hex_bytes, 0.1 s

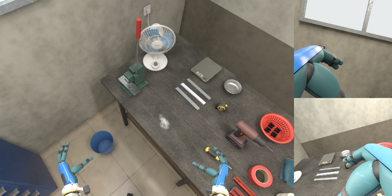R 255 790 159, -42 51 75, 87 0 49, 96, tips 15 -12 123, 21 106 124, 4 106 125. L -297 795 180, 25 44 86, 84 35 -42, 96, tips 15 12 123, 21 -106 124, 4 -106 125. Base. Camera 2161, 0 87 50, 100 0 0

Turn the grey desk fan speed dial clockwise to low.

7FE8088038008008000008008008008008008008008008008048038068008008000008008008008008008008008008008F9809868
